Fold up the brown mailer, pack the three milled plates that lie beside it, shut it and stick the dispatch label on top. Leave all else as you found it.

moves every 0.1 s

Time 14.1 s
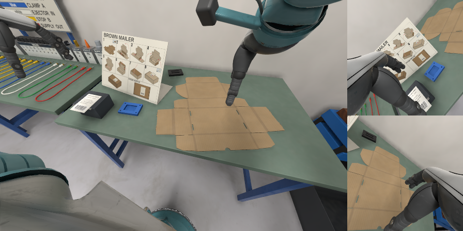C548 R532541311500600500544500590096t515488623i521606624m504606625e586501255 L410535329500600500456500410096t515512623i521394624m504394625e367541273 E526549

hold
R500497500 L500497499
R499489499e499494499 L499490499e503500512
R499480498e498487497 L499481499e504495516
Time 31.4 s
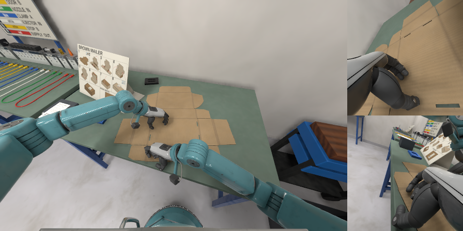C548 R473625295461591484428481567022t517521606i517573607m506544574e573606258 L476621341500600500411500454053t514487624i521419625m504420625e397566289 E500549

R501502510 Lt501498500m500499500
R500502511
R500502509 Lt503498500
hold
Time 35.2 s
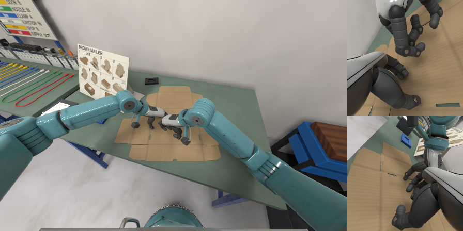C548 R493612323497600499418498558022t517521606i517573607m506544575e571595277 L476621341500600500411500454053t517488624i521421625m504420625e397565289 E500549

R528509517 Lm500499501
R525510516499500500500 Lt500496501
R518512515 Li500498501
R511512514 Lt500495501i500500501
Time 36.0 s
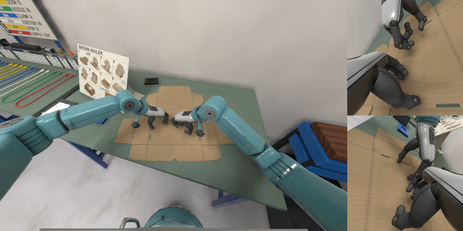C548 R505616330497600497419499558022t517521606i517573607m506544575e578593276 L476621341500600500411500454054t517488625i521418626m504420625e397565289 E500549

R500474480 Lt499488498i500507499
R501473482500499500500 Lt499489499
R508476493500494499500 Lt499492500i500503500m500500501
R517482505500489499500 Lt499495500m500499500
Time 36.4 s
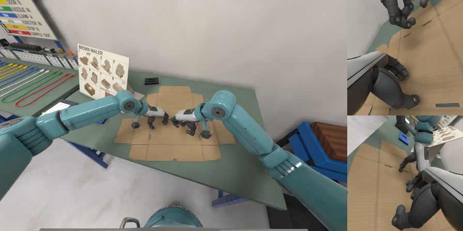C548 R506605323497600498417499555022t517521606i517573607m506544575e581591277 L476621341500600500411500454048t516485624i521422625m504423625e397565289 E500549

R525489516501485499500 Lt499497500i500501500m500498500
R530495523501483499500 Lt499498500
R533499529502484500500 Li500500501
R536501534502487501500e507489505 Lt499499500i500499500
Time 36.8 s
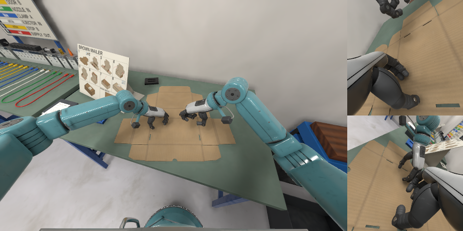C548 R518602331499600499406499535022t517521606i517573607m506544575e587584280 L476621341500600500411500454049t516486624i521422625m504421625e397565289 E500549

R537504536502492501500e504492504
R536507537501498502500 Li500498500
R536509538501502503500 Lm500499501
R535510538502504504500 Lt499499501
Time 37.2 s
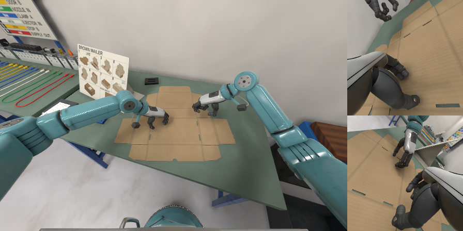C548 R534604347495600501405495530022t517521606i517573607m506544575e589581282 L476621341500600500411500454050t516486624i521422625m504421625e397565289 E500549

R534513538502504504500
R530517537502504503500
R520529531501503501500 Lt499500500
R510538523501502500500
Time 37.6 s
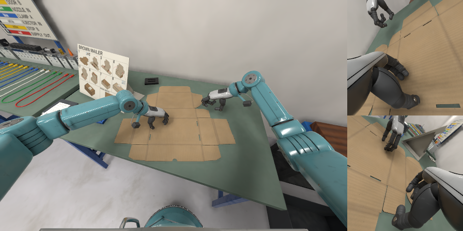C548 R546612361490599503407489534022t517521606i517573607m506544575e586577286 L476621341500600500411500454050t516486624i521421625m504421625e397565289 E500549

R503528513
R500511505
hold
hold
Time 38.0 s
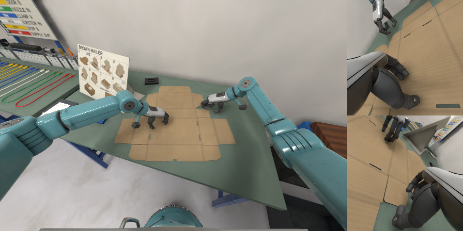C548 R547619365490599504407489535022t517521606i517573607m506544575e583577288 L476621341500600501411500454050t516486624i521421625m504421625e397565289 E500549

hold
hold
R499502502
hold
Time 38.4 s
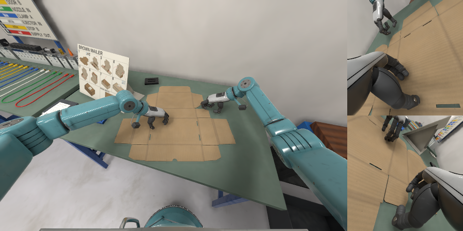C548 R547619365490599504407489535022t517521606i517573607m506544575e583577288 L476621341500600501411500454050t516486624i521421625m504421625e397565289 E500549

hold
hold
R498507501
R497514501
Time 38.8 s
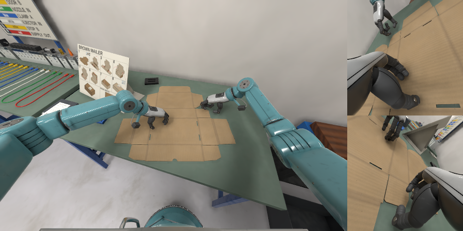C548 R546621365490599504407489535022t517521606i517573607m506544575e582577288 L477621341500600501411500454050t516486624i521421625m504421625e397565289 E500549

R496517501
R496515501
R495510501
R493505501
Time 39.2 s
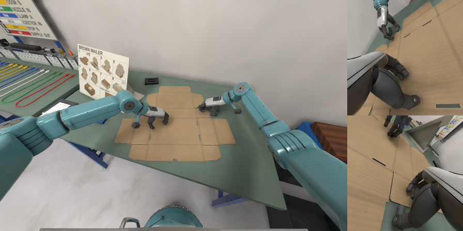C548 R544626365490599504407489535022t517521606i517573607m506544575e580579288 L476621341500600501411500454050t516486624i521421625m504421625e397565289 E500549

R492502501 L499511499
R492502501 L500511499
R493503501
hold
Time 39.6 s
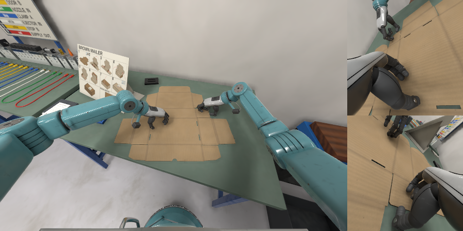C548 R543626365491600504407490535023t516520607i517573607m506544575e579579288 L477621342500600501411500454050t515488624i521422625m504422625e398565289 E500549

R495503501t501502499
hold
Rt501503499
R496502500501499505500
R497500500503499512500t502504499
R499499500505500517500
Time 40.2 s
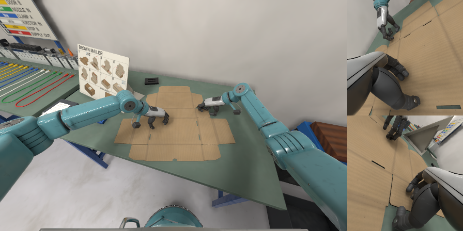C548 R543625365484598506407483534023t515520607i517573607m506544575e580580287 L477621342500600501411500454051t515488624i521422625m504422625e398565289 E500549

R499498500506500518500
R498498500506500515500t503504499
R497498500504500511500t503505499
R496498500502500508500
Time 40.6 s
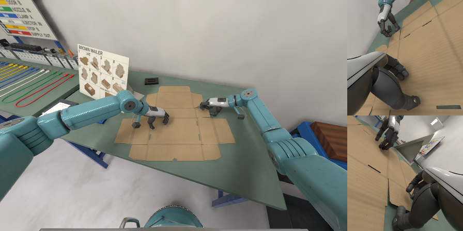C548 R543623365465592514413462532023t516520606i517573607m506544575e581583285 L477621342500600501411500454051t515488624i521422625m504422625e398565289 E500549

R496496500501500506500
R495495500501500505500t503505499
R495493500502500505500
R494492500502500506500t503506499
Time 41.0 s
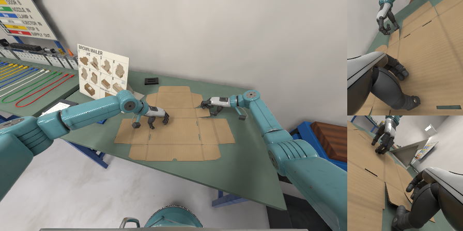C548 R542620365458589516416455531023t516520606i517573607m506544575e581584284 L477621342500600501411500454051t515488624i521422625m504423625e397565289 E500549

R493491500501500506500
R492490500501500505500t504505500
R490489500501500505500t504505500
R488488500501500505500
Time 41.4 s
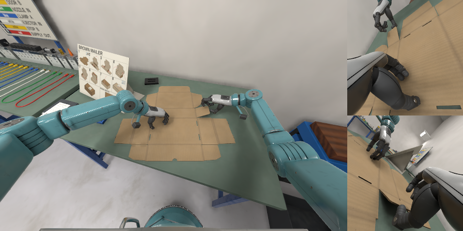C548 R541615365452586518419449530021t516522605i517573607m506544575e582585283 L477621342500600501411500454051t515488624i521422625m504422625e397565289 E500549

R486487500501500505500
R483489500500500500500t503503501
R480492501497500492500t503501502 L497511499
R478496501494500486500t502499503
